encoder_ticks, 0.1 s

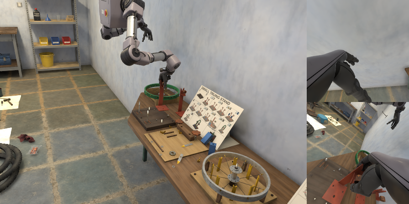R joints -29 39 123 68 -73 -71, 243 -295 274, 1 0 -100, 9 100 0, 36, tips 15 21 124, 23 72 125, 5 72 125, -12 43 56, -28 40 51. L joints -5 38 126 17 -86 41, 440 419 451, 0 0 -100, -93 -38 0, 96, tips 15 12 123, 26 -105 124, 5 -106 125, -16 -106 122, -40 -102 103. Torso joints 767. Base. Camera -539 -1646 871, 42 80 -42, 90 -44 6
1716,2495,3448,2820,1218,1244,36,15,21,124,23,72,125,5,72,125,-12,43,56,-28,40,51,1995,2485,3487,2238,1069,2518,96,15,12,123,26,-105,124,5,-106,125,-16,-106,122,-40,-102,103,767,0,0,2048

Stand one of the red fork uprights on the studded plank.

1715,2494,3452,2820,1217,1247,22,19,56,112,22,54,120,5,55,119,-12,43,56,-27,40,51,1993,2490,3487,2240,1071,2520,96,15,12,123,26,-105,124,5,-106,125,-16,-106,122,-40,-102,103,767,11,-36,2049
